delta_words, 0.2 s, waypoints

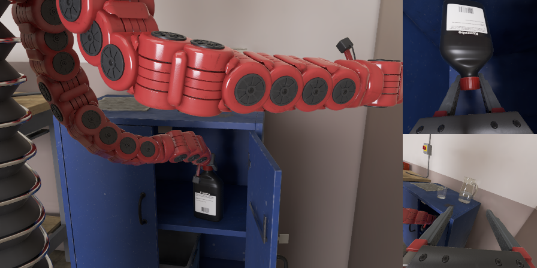R 297 118 975, -31 7 95, 93 -18 32, 80. L 27 501 1288, 18 58 80, -97 0 22, 38. Camera 1187, 0 27 96, 100 1 0

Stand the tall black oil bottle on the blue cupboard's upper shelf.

R right 0 tipaway 0 L down 1 near 1 tipaway 0 open 40
